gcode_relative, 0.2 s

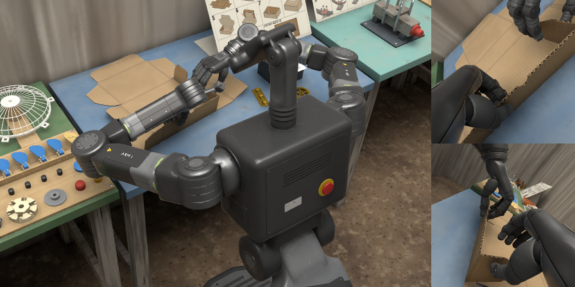R 518 -94 78, -10 45 -89, -5 89 46, 38, tips 13 19 124, 21 73 125, 4 73 125, -12 73 122, -28 75 109. L 465 42 52, 1 0 -100, -100 6 -1, 0, tips 19 -43 123, 20 -56 125, 5 -53 124, -12 -49 121, -27 -51 109. Base. Camera -655 684 1211, 59 -41 -69, -55 -84 3

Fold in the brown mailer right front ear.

T1 G91 G1 X-8.3 Y16.9 Z-1.4 A-2.7 B3.5 C1.6 S34.7
T1 M100 (thumb) 0.7 1.1 0.0
T2 M100 (index) -0.3 2.3 -2.1
